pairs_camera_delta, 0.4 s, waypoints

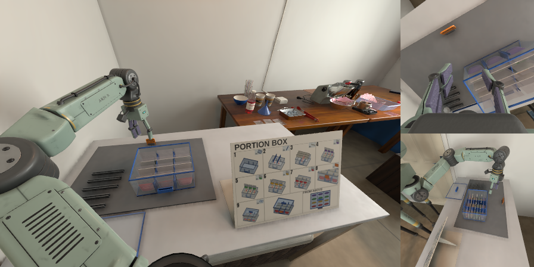R -263 4 618, 2 80 60, 95 17 -25, 63. Base. Camera 542, 0 -80 -60

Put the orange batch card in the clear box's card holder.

position x=-18 y=-32 z=+71 rotation rx=-0.2 ry=-21.9 rz=-15.3 | base forward=+0 left=+0 turn_left=+0.0
